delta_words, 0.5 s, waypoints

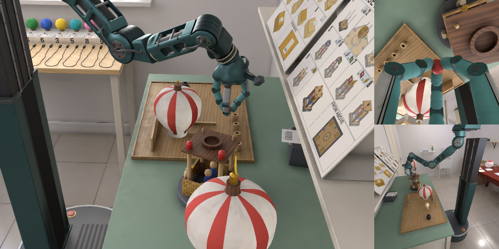R 119 592 998, 0 100 1, -96 0 -27, 12, tips 0 -14 151, 13 8 152, -11 6 152. Base. Camera 838, 0 54 84, 100 -1 0

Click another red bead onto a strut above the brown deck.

R right 13 down 30 near 60 tipnear 1 cw 2 close 11t500509496i486491492m512494494 B500500500
